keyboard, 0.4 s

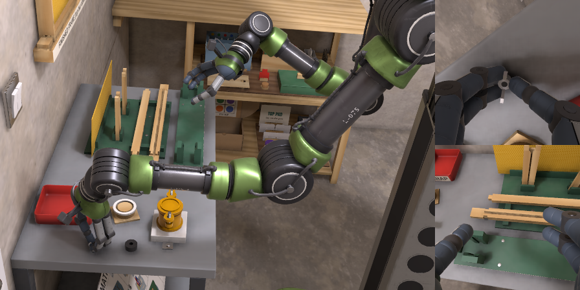R -4 731 1308, -75 64 -15, -19 0 98, 75, tips 0 -46 146, 12 46 147, -12 46 147. L -200 904 906, 3 100 -3, -77 4 64, 3, tips 0 10 145, 12 -10 146, -12 -11 147. Base. Camera 920, 5 57 82, 100 -8 0

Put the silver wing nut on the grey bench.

R> a3 f7 s40 i3 q5 l5 L> r1 z3 thumb 0 13 4 index 0 -12 4 middle 0 -13 4
